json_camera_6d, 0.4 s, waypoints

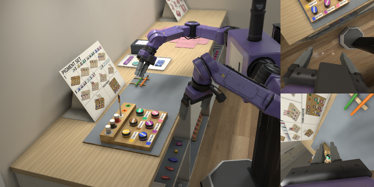R -6 -105 1709, -42 91 3, 74 33 58, 21. L 199 65 1186, -8 74 67, 84 -31 44, 94. Base. Camera 885, -6 -87 -49
{"right": {"position": [-0.006, -0.105, 1.709], "rotation": [-0.520, -0.269, 0.811, 0.743, 0.326, 0.585], "gripper": 0.021}, "left": {"position": [0.199, 0.065, 1.186], "rotation": [-0.536, -0.597, 0.596, 0.841, -0.315, 0.441], "gripper": 0.094}, "base": [0.000, 0.000, 0.000]}

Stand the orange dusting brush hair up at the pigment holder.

{"right": {"position": [0.014, -0.116, 1.837], "rotation": [0.005, 0.021, 1.000, 0.972, 0.235, -0.009], "gripper": 0.022}, "left": {"position": [0.199, 0.066, 1.186], "rotation": [-0.541, -0.584, 0.605, 0.839, -0.317, 0.443], "gripper": 0.094}, "base": [0.000, 0.000, 0.001]}
